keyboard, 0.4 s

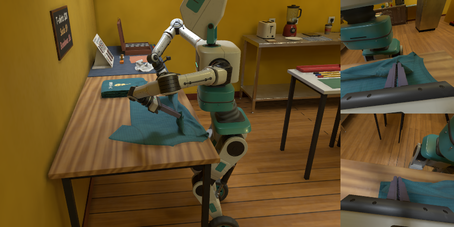R 21 653 1853, 55 83 8, 14 1 -99, 4. L 29 640 1398, 84 52 12, 14 0 -99, 5. Base. Camera 734, -1 41 91, 100 2 0

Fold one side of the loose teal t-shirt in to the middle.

R> d42 r2 w5 j1 x4 L> d23 r15 w4 k1 j2
